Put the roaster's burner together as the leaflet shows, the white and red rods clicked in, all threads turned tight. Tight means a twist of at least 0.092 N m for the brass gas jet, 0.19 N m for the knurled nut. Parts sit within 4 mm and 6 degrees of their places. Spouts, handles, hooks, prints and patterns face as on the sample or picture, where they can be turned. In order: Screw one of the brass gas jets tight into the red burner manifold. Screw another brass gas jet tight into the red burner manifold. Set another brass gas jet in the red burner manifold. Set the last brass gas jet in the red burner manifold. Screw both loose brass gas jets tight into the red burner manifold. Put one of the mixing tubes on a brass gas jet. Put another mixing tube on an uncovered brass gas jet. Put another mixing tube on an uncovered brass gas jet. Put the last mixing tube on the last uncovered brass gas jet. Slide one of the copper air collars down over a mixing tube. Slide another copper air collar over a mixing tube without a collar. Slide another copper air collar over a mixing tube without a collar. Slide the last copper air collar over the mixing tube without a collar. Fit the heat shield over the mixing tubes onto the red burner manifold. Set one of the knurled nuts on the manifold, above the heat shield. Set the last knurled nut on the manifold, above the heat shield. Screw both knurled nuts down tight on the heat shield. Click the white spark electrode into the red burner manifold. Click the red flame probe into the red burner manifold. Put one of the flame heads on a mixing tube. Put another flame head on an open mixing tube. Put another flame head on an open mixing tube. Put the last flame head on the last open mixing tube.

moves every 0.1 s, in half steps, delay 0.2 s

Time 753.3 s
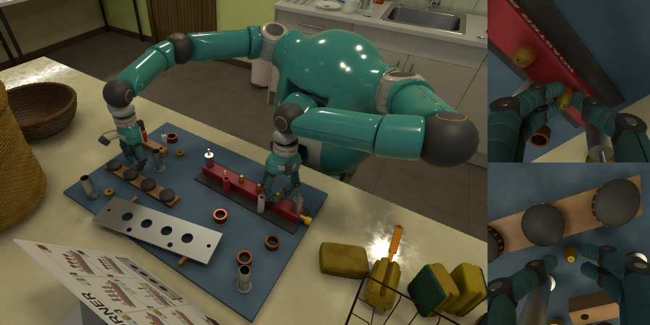C542 R424661430501600500432501573024t500479646i512520647m488520647e452600499 L530655393499600490598503522005t500511645i512488646m488488646e591579359

R500504500
hold
hold
Rt500505500i500495500m500495500
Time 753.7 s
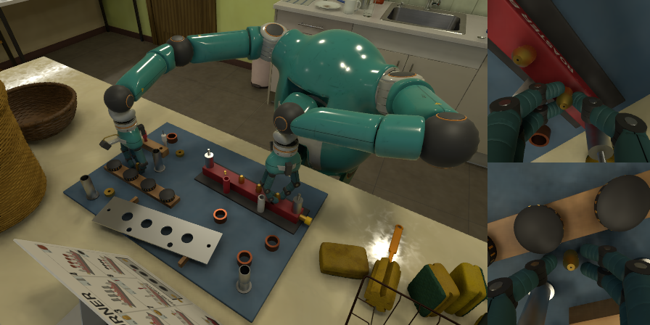C542 R424664430502600499433502574024t500479646i512520647m488520647e452602499 L530655393499600490598503522005t500511645i512488646m488488646e591579359

Rt500506500
Rt500506500i500494500m500494500
Rt500506500i500494500m500494500
Rt500505500i500494500m500494500
Rt500502499i500498499m500498499
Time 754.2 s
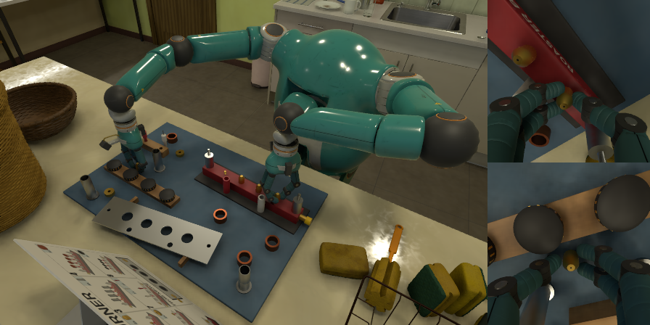C542 R424664430502600499433502574015t500484646i512516647m488516647e452602499 L530655393499600490598503522005t500511645i512488646m488488646e591579359

Rt500506497i500496498m500495498
Rt500511495i500493497m500492496
R500498500t500513494i500492496m500491496
R500490500i500491497m500490496
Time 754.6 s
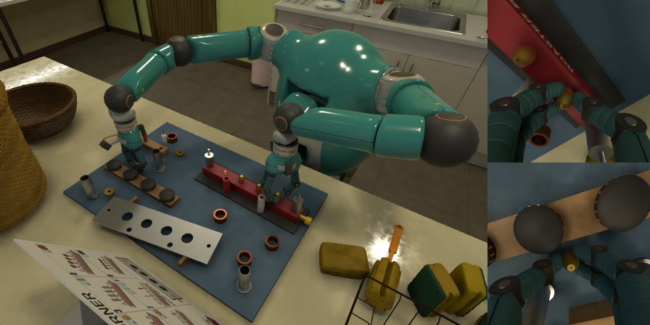C542 R424664430502600499433502574009t500487646i512512647m488513647e452602499 L530655393499600490598503522005t500511645i512488646m488488646e591579359

R500478500
R500460500500494500500i500491497
R500442500500484500500
R503420500500468500500
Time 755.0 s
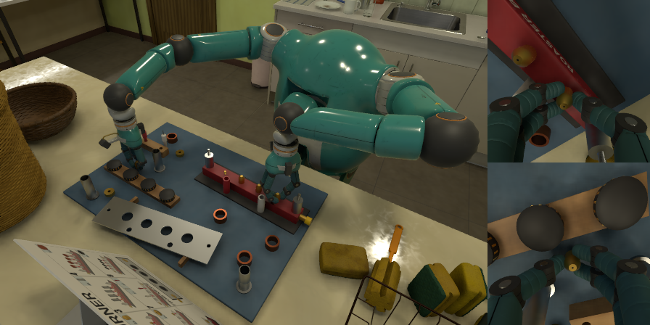C542 R424663430502600499433502574006t500489645i512512646m488512646e452601499 L530655393499600490598503522005t500511645i512488646m488488646e591579359

R513408498500456500500
R541418493500448500500
R569440489500446500500
R588468485500446500500
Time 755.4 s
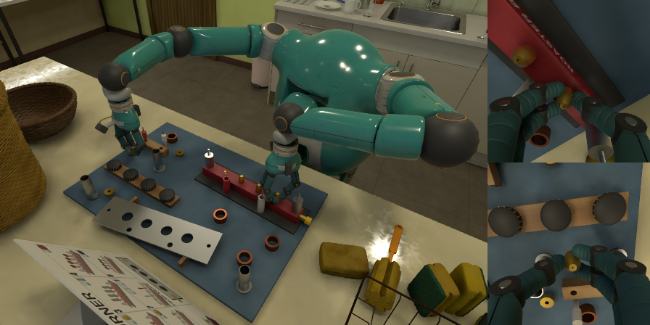C542 R425646430501600499418502557006t500489645i512512646m488512646e452593499 L530655393499600490598503522005t500511645i512488646m488488646e591579359

R598488483500446500500
R602500484501448499500
R604502483501448499500
R604502483501446499500
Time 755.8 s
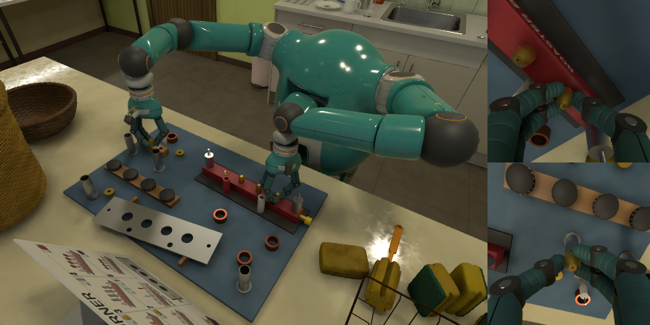C542 R443637427501600499402501519006t500489645i512512646m488512646e453589500 L530655393499600490598503522005t500511645i512488646m488488646e591579359

R602500481499446499500
R601500483499448499500e512494471
R601502483500448500500
R601504483500448500500
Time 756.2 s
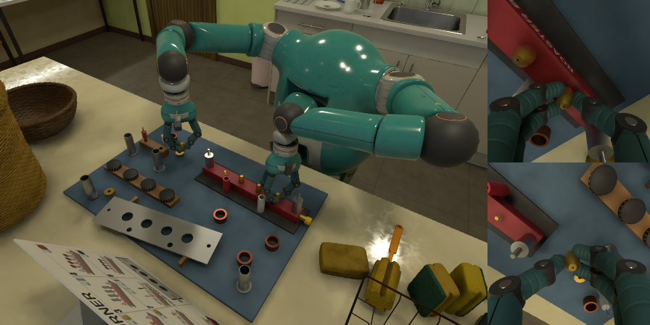C542 R466637423501600499402501479006t500489645i512512646m488512646e454589496 L530655393499600490598503522005t500511645i512488646m488488646e591579359

R594514485501450499500
R566530489501456499500
R538544494499464499500 Lt500489496m500510496
R515542498499474499500
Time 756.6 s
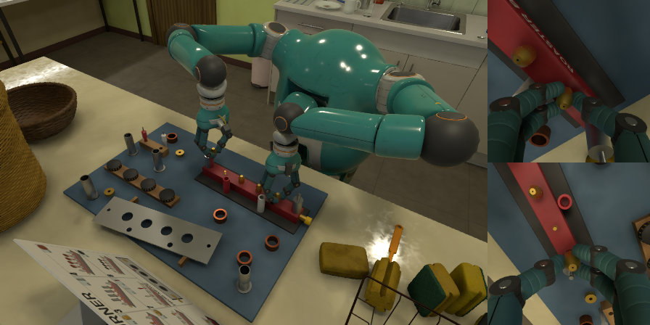C542 R487639419501600499418500443006t500489645i512512646m488512646e458589487 L530655393499600490598503522005t500511645i512488646m488488646e591579359

R503528500500484500500
R500514500
R500504500
hold
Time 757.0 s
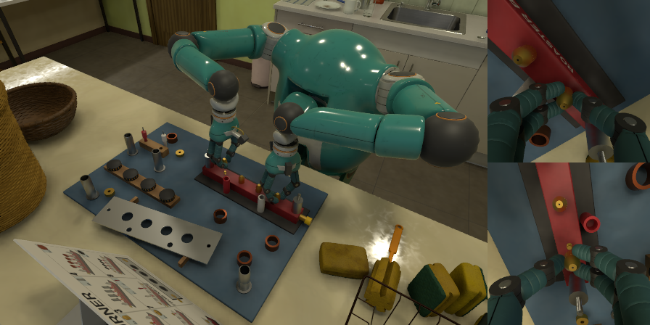C542 R492647419501600499432500427006t500489645i512512646m488512646e459594485 L530655393499600490598503522006t500511645i512488646m488488646e591579359

hold
R501508501497500497500
R501518501494500498500
R500520503494500498500
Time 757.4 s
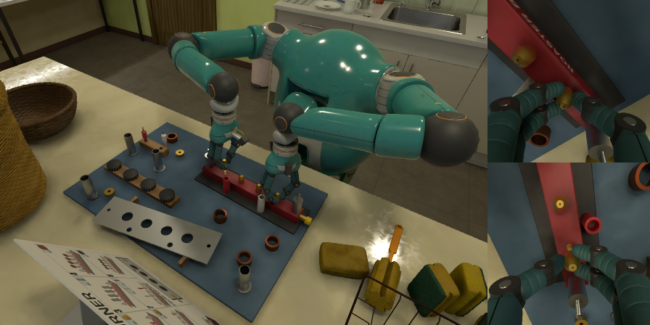C542 R493647418501600499432500427006t500489645i512512646m488512646e459594485 L530655393499600490598503522006t500511645i512488646m488488646e591579359

R500518503496500499500
R501514501t500510496i500490496
R500510500
R500510500
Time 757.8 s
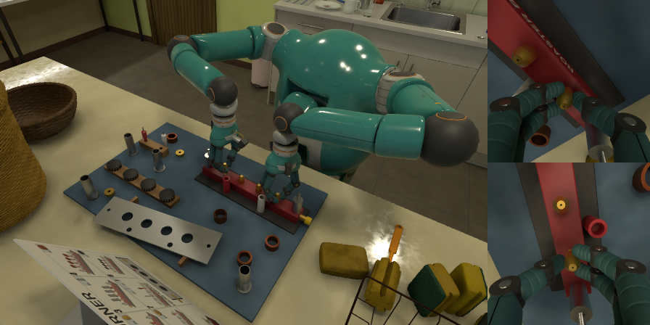C542 R493652419503600495432498427006t500489645i512512646m488512646e457597487 L530655393499600490598503522006t500511645i512488646m488488646e591579359

R500510500
R500510500
R500508500
hold
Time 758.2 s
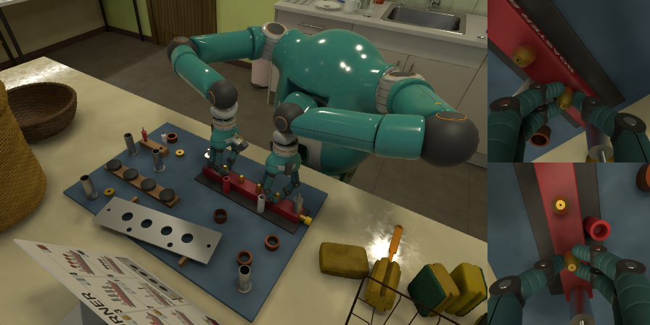C542 R493654419503600495432498427006t500488645i512511646m488512646e457598487 L530655393499600490598503522006t500511645i512488646m488488646e591579359

hold
R500502500499544501500
R501502499499588501500
R503502497497604503500
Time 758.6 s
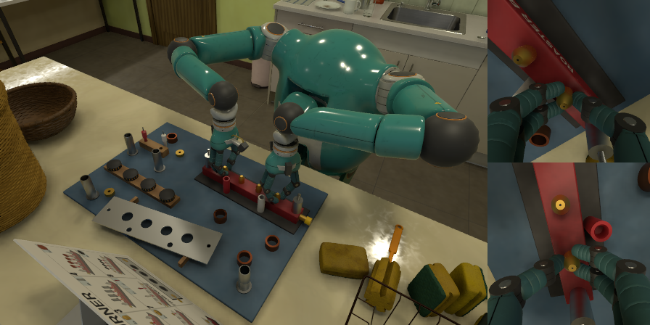C542 R493655419502600495429498430006t500488645i512511646m488512646e457599487 L530655393499600490598503522006t500511645i512488646m488488646e591579359

R503502497497604503500
R501500499496606504500
R501500499495606503500e505490488
R501502499492604500500
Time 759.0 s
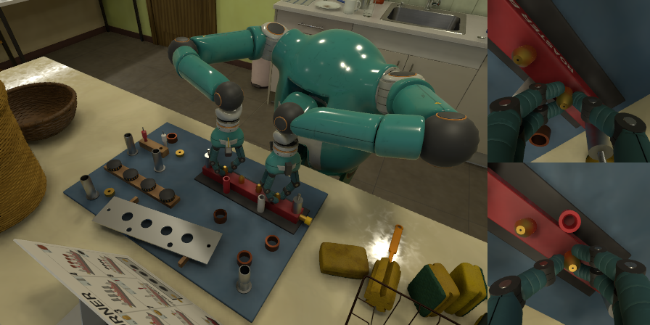C542 R493655418497600494400496499006t500488645i512511646m488511646e458598486 L530655393499600490598503522006t500511645i512488646m488488646e591579359

R500500497490604499500
R499500499491604498500
R499500499491604495500
R499500499490604494500t500509497i500492497m500493498
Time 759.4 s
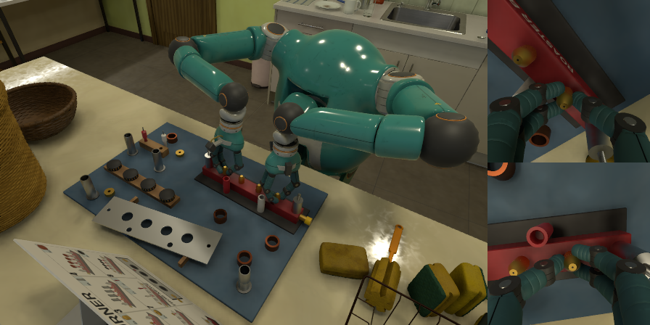C542 R493655418492600494429498571006t500488645i512511646m488511646e459597484 L530655393499600490598503522006t500511645i512488646m488489646e591579359

R497500500490604496500t500507497i500494497m500495498 Lt500489495i500509497
R499500501490604496500t500508497i500493497m500494498
R499502501491604495500t500510496i500492497m500493498
R497502500490604494500t500512495i500491496m500492497
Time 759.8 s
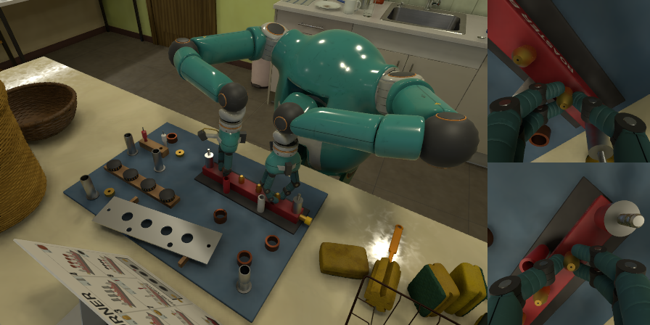C542 R492655418492599495490505599006t500488645i512511646m488511646e459598484 L530655393499600490598503522006t500511645i512488646m488489646e591579359

R499500501490604494500e500500503
R499500501490604496500
R499502501490604496500t500510496i500493498m500494498
R499502501490604494500t500511495i500493497m500493497
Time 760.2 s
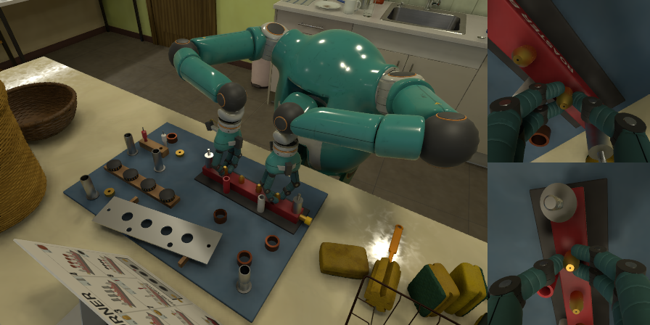C542 R492655418492600495571509570006t500488645i512511646m488511646e458599484 L530655393499600490598503522006t500511645i512488646m488488646e591579359

R500500503490604494500t500512495i500492497m500492497
R500500503491604495500
R501502501491596495500
R501502501494560498500
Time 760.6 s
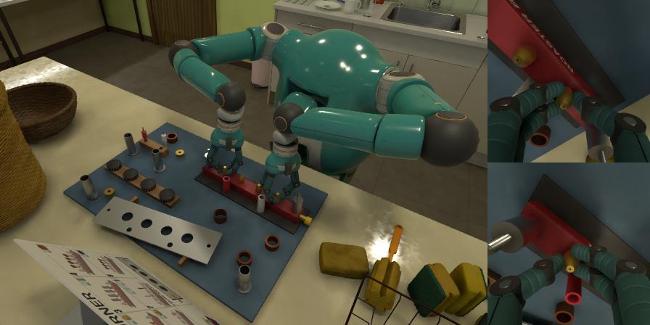C542 R492655418492600495600508499006t500488645i512510645m488511646e458600485 L530655393499600490598503522006t500511645i512488646m488488646e591579359

R500500500t500511495i500494498m500493497
Rt500512495i500493498m500492497
R500500500500500500500t500510495i500494498m500493497
Rt500506498i500497499m500496499 Lt500491496i500507498m500507497
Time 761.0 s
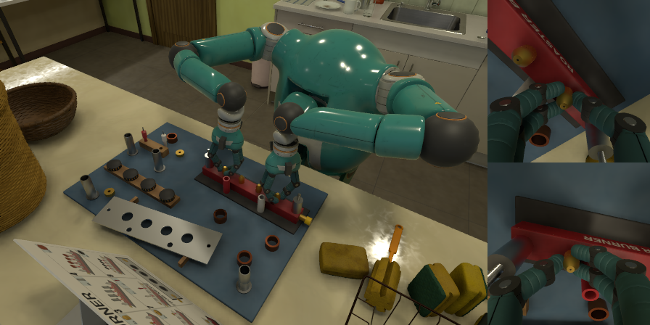C542 R492655419492600495593506463006t500488645i512511646m488511646e458601485 L530655393499600490598503522006t500511645i512488646m488488646e591579359

Rt500502499i500499499m500499499 Lt500497499i500502499m500503499
Rt500499500i500501500m500501500 Lt500501500i500499500m500499500
R500502500t500498500i500502500m500502500 Lt500502500i500498500m500498500
Rt500497500i500503500m500503500 Lt500503500i500497500m500497500
Rt500496500i500504500m500504500 Lt500504500i500496500m500496500
Lt500506500i500494500m500495500
Lm500495500
Rt500499500i500502501m500502500 Li500499500m500498500
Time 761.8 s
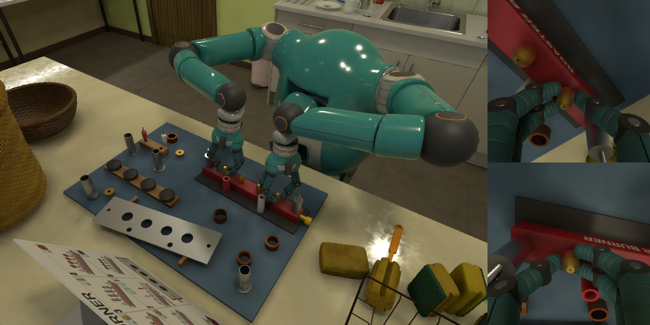C542 R492655419492600495593506463015t500483646i512515646m488515647e458601485 L529655393499600490598503522014t500515646i512484646m488484647e591579359

Rt500499500
R500498500500498500500i500502501 L500500500500498500500m500501500
R500492500501486501500 L500492500501484501500
R500486500503466503500 L500486500500466503500
R500488500504438504500 L499488501499438507500e499486504
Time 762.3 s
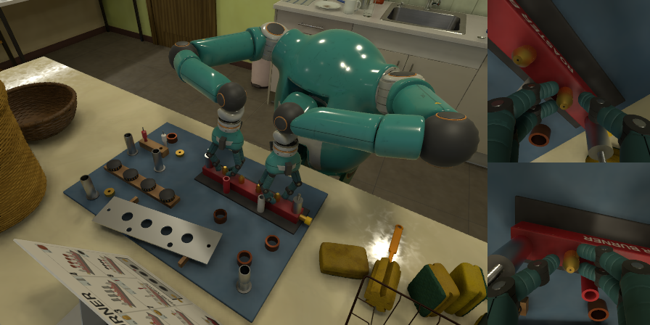C542 R492655419492600495593506464019t500481646i512517646m488518647e458601485 L530655393499600490597503522021t500519646i512481646m488481647e591579359

R501494499509414505500 L499496501499412510500e496490504
R501498499510404506500 L499498501499398510500
R501498499510402506500 L497498500501396511500
R500498500509402505500 L497498500501398511500e497490503
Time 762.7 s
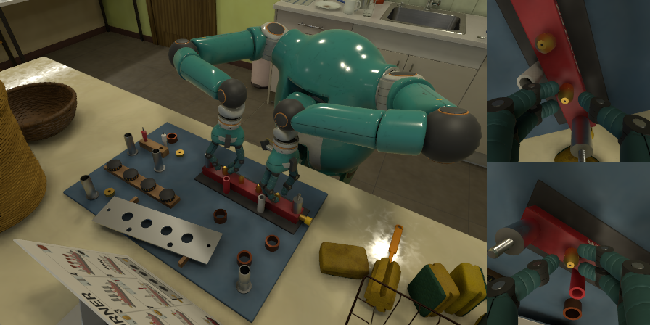C542 R492653419491599495599509507019t500481646i512518647m488518647e458599484 L529653394499599490578507562020t500519646i512482646m488482647e591577359

R500496500510400504500 L499498499501398511500
R500496500512398505500 L499496501501396511500
R501496499510398506500 L499496501501396511500e499490504
R501498499510400506500 L497498500501398511500
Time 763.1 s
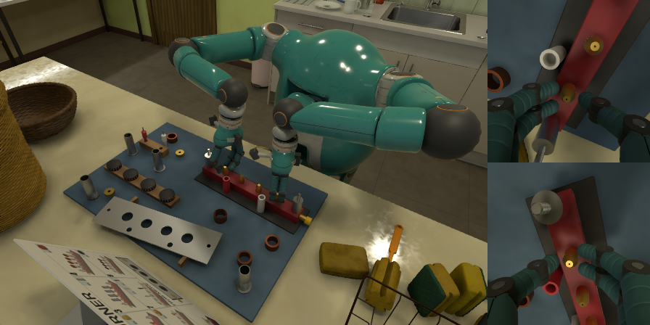C542 R492652418491599494568510573019t500481646i512518647m488518647e458598484 L529652393499599490512510599020t500519646i512482646m488482647e590576360

R501498499512400505500 L499498499501398511500
R503498500512400505500 L499500499501398511500
R503498500510400504500 L499498499501398511500e499490504
R501498501510400504500 L499496499501398511500
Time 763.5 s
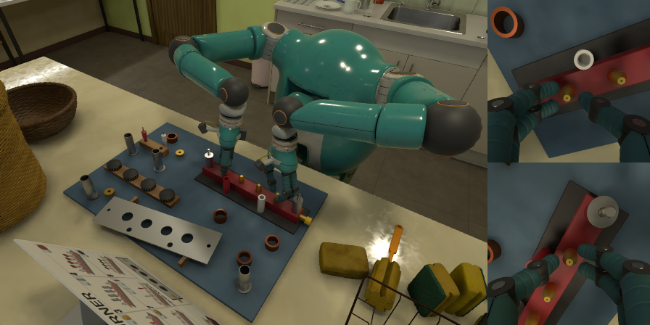C542 R492651418491599495498505600019t500481646i512518647m488518647e459596484 L528651394498599490439507579020t500519646i512482646m488482647e590575360

R500498503510400506500 L499496499501396511500
R500500503510398506500 L499500499501396511500e497492503
R500500500510398504500 L501500499501398511500
R500500500510400504500 L501502499501398511500
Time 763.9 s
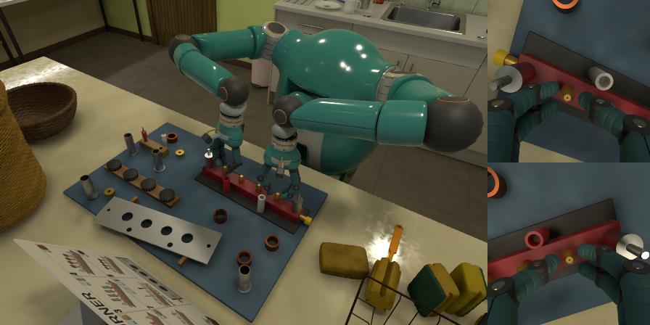C542 R493651418491599494430497571019t500481646i512518647m488518647e459595484 L528651393498599489401500513020t500519646i512482646m488482647e590573361

R500500500510400506500 L501502499501398511500e496494504
R500502503510398506500 L500502500501398511500
R499502501512398505500 L501502501501396511500
R499502501512400505500 L501502501501396511500e500490503
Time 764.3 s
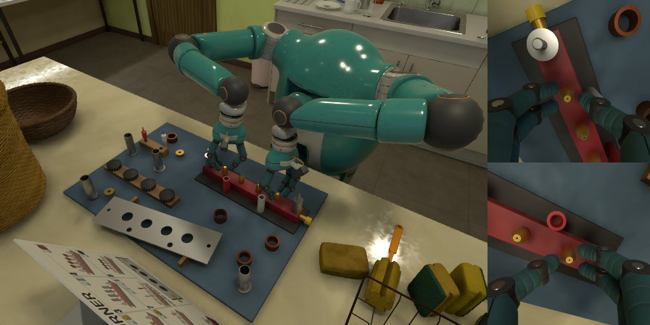C542 R493651418491599494400491503019t500481646i512518647m488518647e459595484 L528651393498599489420492440020t500519646i512482646m488482647e590571361

R500502500510400504500 L501502499501398511500
R500502500510400504500 L501502499501398511500
R497502500510400506500 L501504501501402511500
R497502500510400506500 L501510501500426508500e495498503
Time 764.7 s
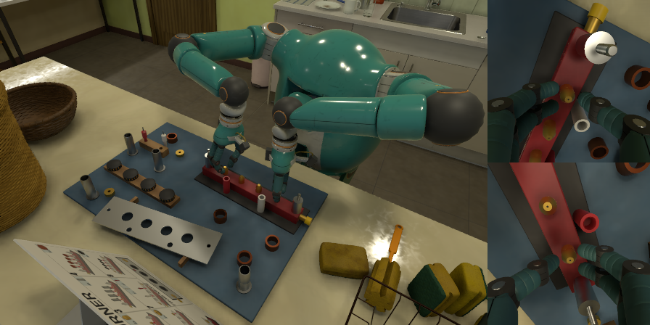C542 R493651419491599494427490433019t500481646i512518647m488518647e458595485 L529652393499599489486489402020t500519646i512482646m488482647e590570362

R500504500512404505500 L500514500500452506500e495496503
R500510500507426504500 L500510500500476503500e496500502
R500514500506452502500
R499510499501476501500
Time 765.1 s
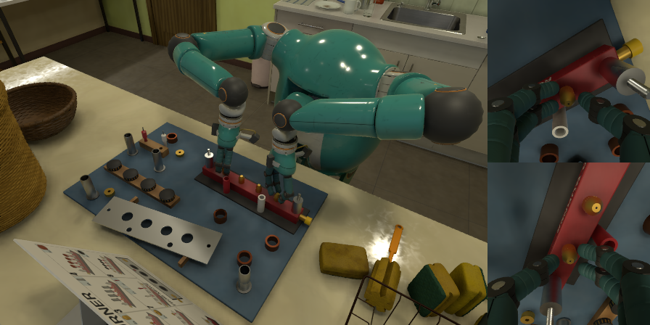C542 R492652419491599494492494401019t500481646i512518647m488518647e458595485 L529654393499599489542490410020t500519646i512482646m488482647e589569362

hold
R500500500500500500500
hold
Rt500505500i500496500m500496500 Lt500495500i500503501m500504500
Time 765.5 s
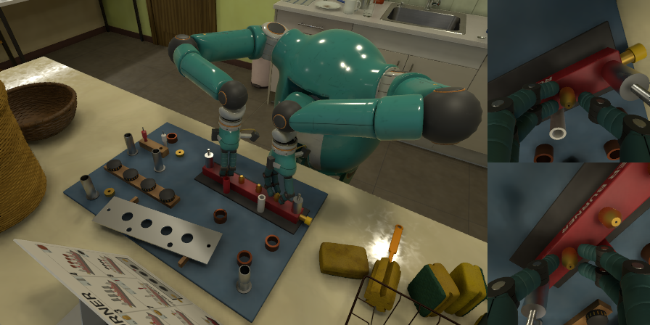C542 R492654419491599494515495401019t500481646i512518647m488518647e458596485 L529654393499599489545490411020t500519646i512482646m488482647e589570362

R501500501i500495500m500495500 Li500504501m500505500
Rt500505500i500495500m500495500 L500502500t500495500i500504500m500505500
Rt500505500i500495500m500495500 Lt500499500i500506500m500505500
Rt500503499i500498499m500498499 Lt500499500i500503500m500502500
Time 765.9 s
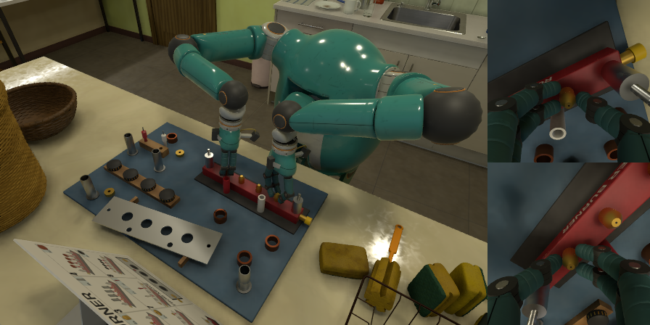C542 R492654419491599494515496401012t500485646i512514647m488514647e458596485 L529654393499599489544490411014t500516646i512484647m488485647e589570362

Rt500508496i500494497m500495497 L500500500t500493497i500504498m500503498
Rt500514493i500490495m500491495 Lt500489495i500506497m500506497
Rt500514493i500489496m500490496 Lt500491496i500504498m500505498
R500500500500508500500t500514494 L499500501500508500500t500491497m500506498
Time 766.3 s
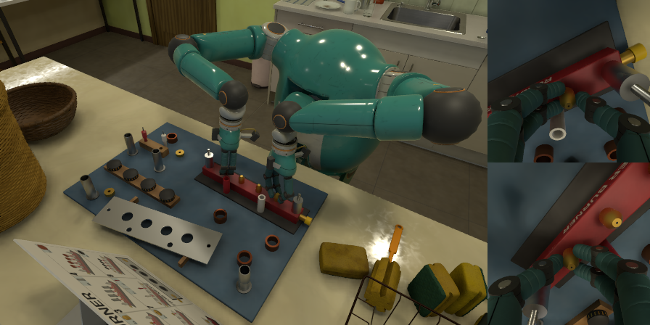C542 R492654419491599494515496401008t500487645i512512646m488512646e458596485 L529654393499599489544490411009t500514645i512489646m488487646e589570362

R500498500494544498500i500490496 L499498501500546494500t500490496i500504498m500507497
R503500500491584495500 L497498500501586490500
R501500499490602494500 L497500500499604489500t500488495i500505498m500508497
R501500499488606495500 L497500500499610489500t500487494i500506498m500509497e497502500
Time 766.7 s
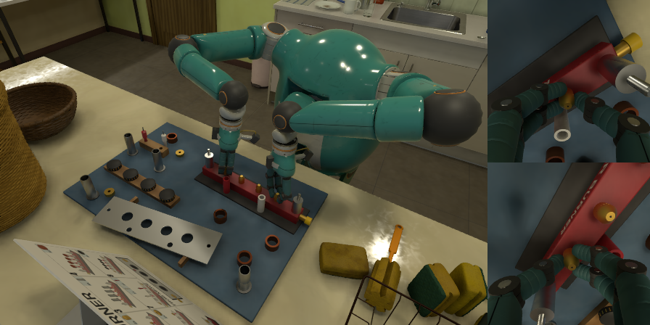C542 R492654419491599494492493401006t500488645i512512646m488511646e458596485 L529654393499599489523489403007t500513645i512490645m488488646e589570362

R501500499488606495500e500496500 L499500501498610487500t500486494
R500498500488606495500 L497498503498610487500i500506498m500510496
R500498500488606495500 L497498503499612486500t500486494
R500500500488606495500 L499500504501612487500
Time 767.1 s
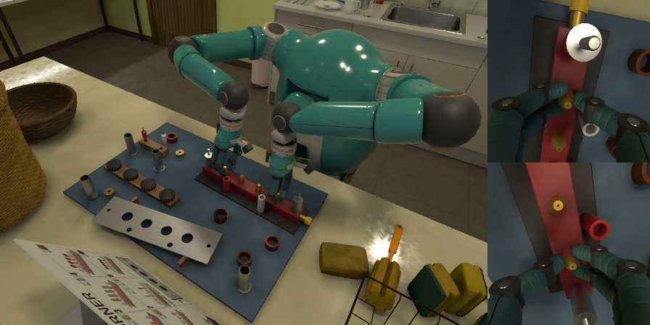C542 R493654419491599494430490429006t500488645i512512646m488511646e458596484 L528654393499599488454489412006t500513645i512491645m488488646e589571362

R499500499488606495500 L500500503501610487500
R499500499488606495500 L500500503498610487500e499502499
R500500500488606495500 L500500503498610487500
R499498501488606495500 L502500504499610486500
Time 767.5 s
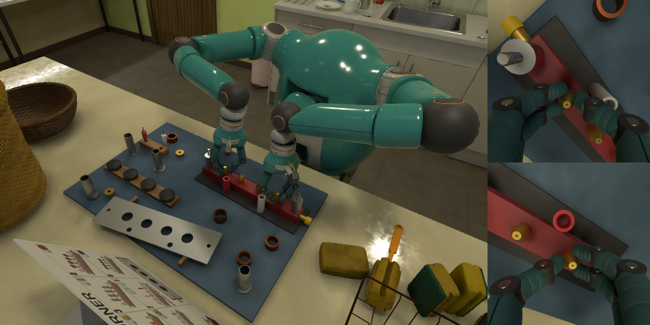C542 R493654418491599494401492512006t500488645i512512646m488511645e459597484 L528654393498599489401497485006t500512645i512490645m488488646e589574361

R499498501488606495500 L503500503499610486500e501502499
R499500501490606494500i500489495m500494498 L503500503498610487500
R499500501490608494500 L503500503498610487500
R499500501488606495500 L503500500499610486500
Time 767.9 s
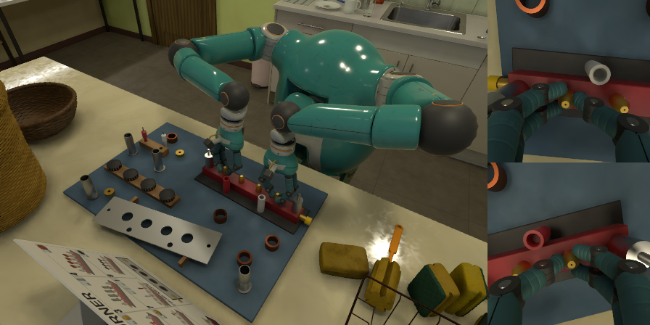C542 R493654418491599494440500580006t500488645i512512646m488510645e458599484 L528654393498599489422506562006t500512645i512490645m488488646e589574361

R499500501488606495500e500498500 L503500500499610486500e503502500
R500500503490606494500 L503500500498610487500
R500498503490606494500 L504500498498610487500
R500498503488606495500 L503500497499608489500t500488495i500507497m500512495e504502498
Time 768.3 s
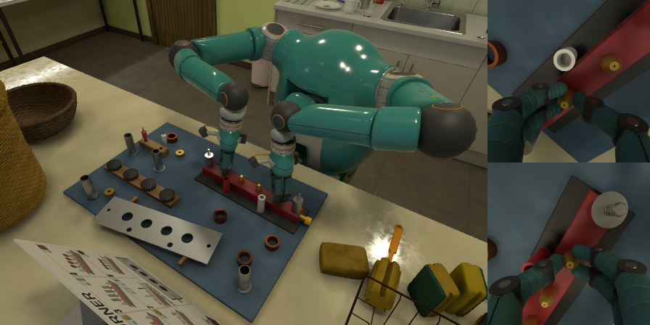C542 R493654418491599494516508598006t500487645i512511646m488510645e458599484 L528654394499599489493511599006t500512645i512490646m488487646e589576360

R500500503490606496500 L503500497498608487500
R500500503490606494500 L500498497498610487500
R501498501490606494500t500515492i500491496 L500500497498610487500
R503498503490606494500 L500500497499602489500e503502500
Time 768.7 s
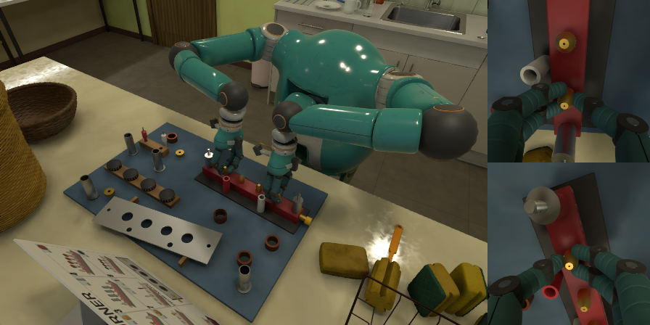C542 R492654418490599494582511556006t500487646i512511646m488510645e458601484 L529655394499599489568509572006t500512645i512490645m488487646e589576360

R503500503488606495500 L500498497498566493500
R503498503488598495500
R504498501493560496500 L499500499500504500500
R503498500499522499500
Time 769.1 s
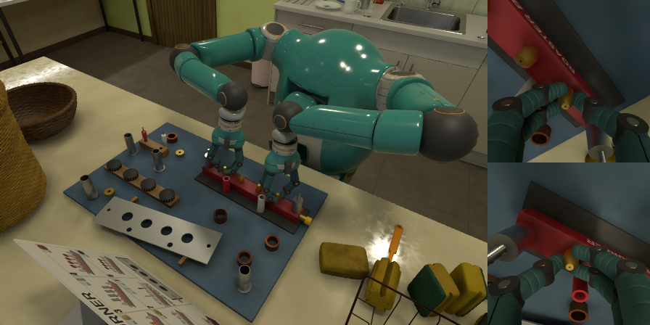C542 R492654418490599494598508480006t500487645i512511645m488510645e459602484 L529655394499599489598503521006t500512645i512491645m488487646e590577360

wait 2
Rt500511495i500493498m500495498 Lt500490496i500504498m500509496
Rt500504498i500498499m500498499 Lt500497499i500502500m500503499
Rt500499500i500501500m500501500 Lt500501500i500499500m500499500
Rt500498500i500502500m500502500 Lt500502500i500498500m500498500
Rt500497500i500503500m500504500 Lt500503500i500497500m500497500
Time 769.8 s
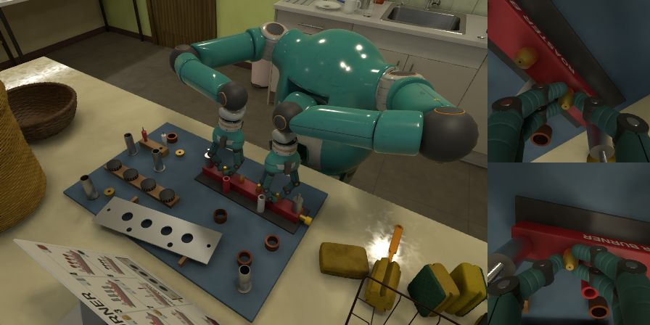C542 R492654418491599494592507462007t500487645i512511646m488510646e459603484 L529655394499599490598503521006t500512645i512491645m488487646e590577359

Ri500504500 Lt500503500i500496500m500496500
Ri500502500m500503500 Li500496500
L500500500m500499500
R500500500500498500500t500499500i500501501m500502501 L500498500500498500500t500501500i500497501m500499500
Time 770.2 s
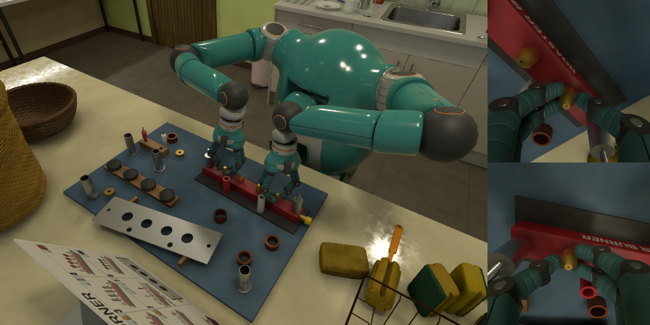C542 R492654418491599494593507463014t500483646i512515645m488514646e459603484 L529654393499599489598504521014t500516645i512487645m488483647e590577359

R500492500501484501500i500502501m500502501 L500492500499484501500t500502500
R500486500503466503500t500499500i500502501m500502501 L500486500499466504500i500498501
R500488500506440502500t500499500i500502500m500502500 L499488501500434508500i500498501
R500494500510418504500 L499494501502408510500e500490503
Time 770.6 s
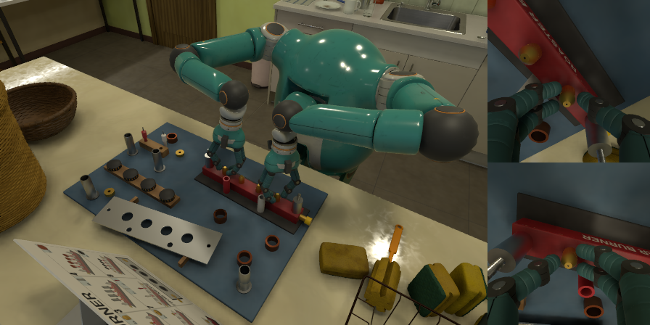C542 R492653418491599494595507471017t500482646i512516646m488516646e459602484 L529653393499599489595504529018t500518645i512484646m488482647e590577360

R499496499512406505500i500501500 L499498501502396513500
R501496499509404505500 L499498501501392514500
R501498499509404505500 L499498501501392511500e497490503
R500498500510402506500 L499496501501392511500
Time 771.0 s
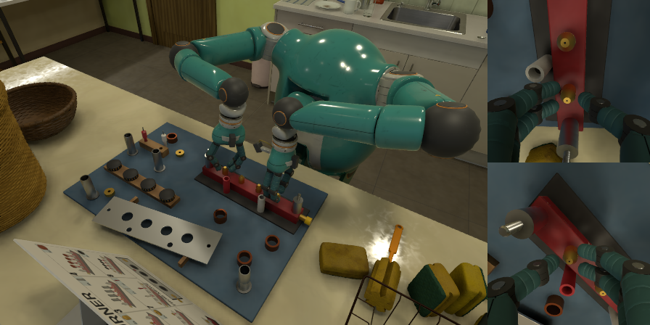C542 R492651418491599495594511532019t500481646i512518646m488518646e459600484 L528652394498599489555510583019t500519645i512483647m488482647e590575360

R500498500512402505500 L497496500501392511500
R501498499510402504500 L499496499502394513500e500492503
R503498500509400505500 L499498499501394514500
R501498501510402506500 L500500500499392513500
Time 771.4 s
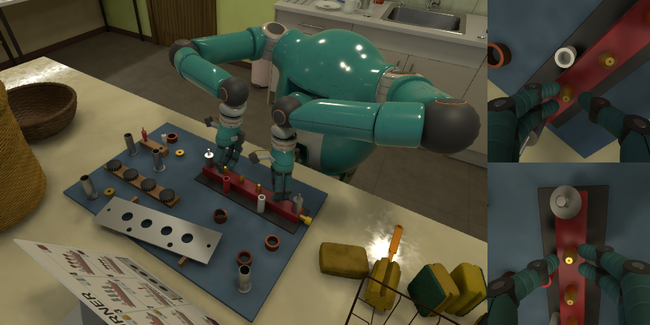C542 R492651418491599494547509588019t500481646i512518646m488518646e459599484 L528651394499599489476510597019t500519645i512483647m488482647e589574361

R500498500510402506500 L500498500501392511500e499490504
R501502501510402504500 L500502497502392513500
R501502501510402504500 L500502497502394513500
R500504503512402505500 L501504499501394511500e497494503
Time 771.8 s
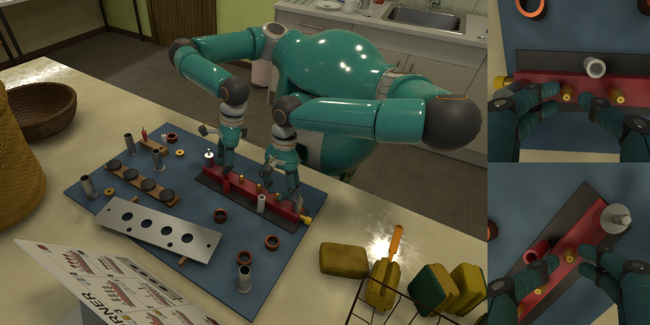C542 R493651418491599494475504597019t500481646i512518646m488518646e459598484 L528651394498599489413504549019t500519645i512483647m488482647e589572361

R499502501510402506500 L501502499501392511500
R500502500509402505500 L500502500501392511500
R501502501510402504500 L501504499501392511500e497492503
R500502503510400504500 L501504499501398511500
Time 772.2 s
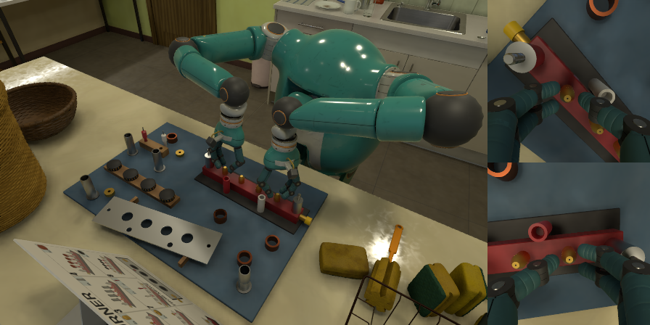C542 R493651419491599494416496555019t500481646i512518646m488518646e459597484 L528652393498599489404495471019t500519645i512483647m488482647e589571362

R499502501509400505500 L500508500500422508500
R497502500509406505500 L500512500500452506500
R500508500507428504500 L500510500500476503500
R500514500506454502500
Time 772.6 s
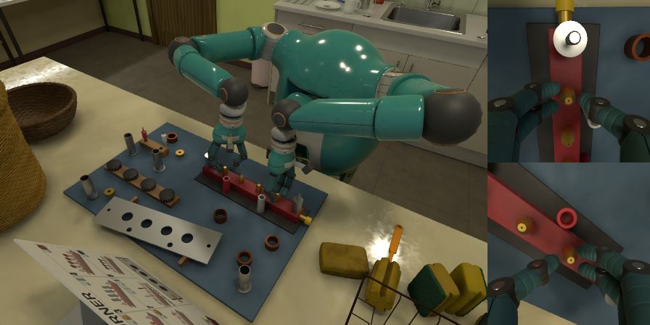C542 R493652419492599494402491483019t500481646i512518646m488518646e458597484 L528653393499599489442490419019t500519645i512483647m488482647e589570362

R500512500503476503500
R500504500
hold
hold
